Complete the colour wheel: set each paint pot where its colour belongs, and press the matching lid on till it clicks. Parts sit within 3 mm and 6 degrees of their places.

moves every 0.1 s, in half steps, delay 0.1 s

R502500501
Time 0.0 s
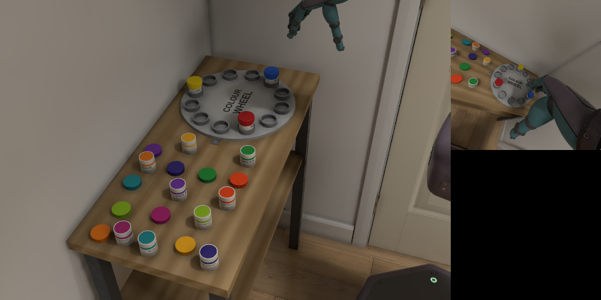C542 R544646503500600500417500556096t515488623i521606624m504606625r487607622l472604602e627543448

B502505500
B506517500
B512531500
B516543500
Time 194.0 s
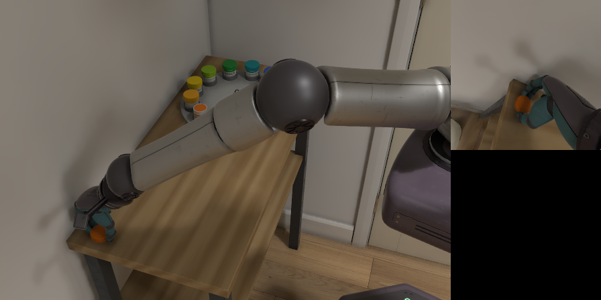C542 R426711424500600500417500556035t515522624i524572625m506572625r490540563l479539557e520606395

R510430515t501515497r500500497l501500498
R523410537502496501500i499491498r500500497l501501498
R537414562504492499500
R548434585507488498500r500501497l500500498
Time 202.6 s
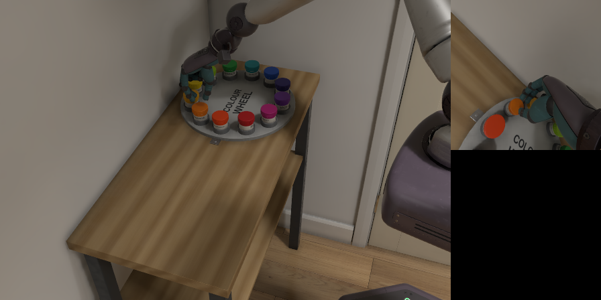C542 R476690517500600500401500516016t513531625i524563626m506562626r490540566l478539560e574590494

R533406476t501485499i500514499m500515499
R548416461t501478500i500522500m500523500
R558432453t501482500m500518500
R558448455
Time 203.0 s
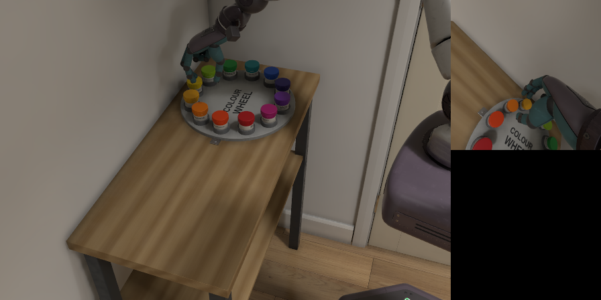C542 R482673512500600501401500516048t515516625i524579626m506579626r490540566l478539560e582579489

R545466464
R529480477
R514490487
hold
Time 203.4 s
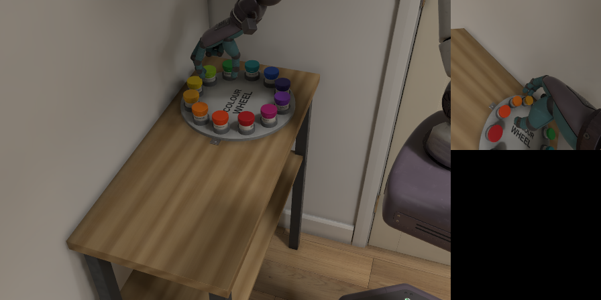C542 R489668507500600501401500516059t515510625i524584626m506584625r490540566l478539560e589570484

R502498499
hold
hold
hold
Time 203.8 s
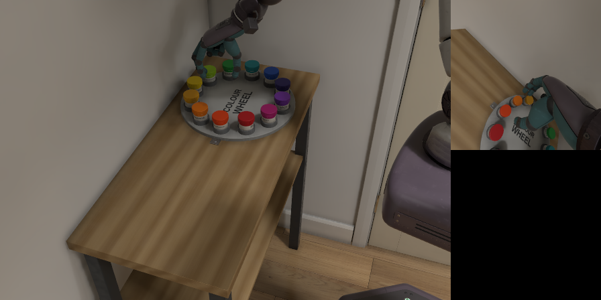C542 R490667506500600500401500516059t515510625i524584626m506584625r490540566l478539560e590570483

hold
R501498498
hold
hold
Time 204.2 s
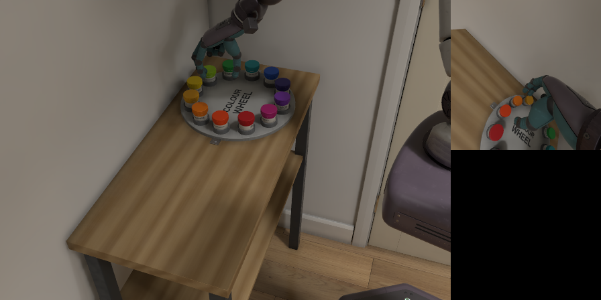C542 R489667506500600500401500516059t515510625i524584626m506584625r490540566l478539560e590570483

R501500498
hold
hold
hold
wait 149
done
